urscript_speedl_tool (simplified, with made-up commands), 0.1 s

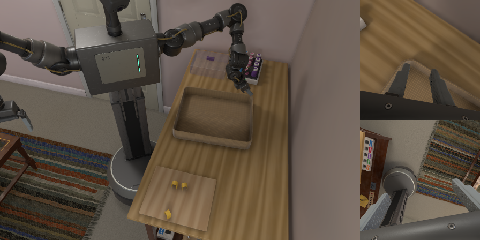R -589 723 576, 0 100 0, -96 0 -29, 110. L 418 1051 1148, 61 78 10, 15 0 -99, 36. Base. Camera 1194, 0 75 66, 100 -1 0

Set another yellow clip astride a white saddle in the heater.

right: speedl(in_tool([0.000, 0.000, 0.000, 0.00, 0.00, 0.00]), a=5)
right: rq_move(0)
left: speedl(in_tool([-0.023, 0.231, -0.019, -0.42, -0.04, 0.55]), a=5)
left: rq_move(171)
set_base([0.000, 0.000, 0.00])
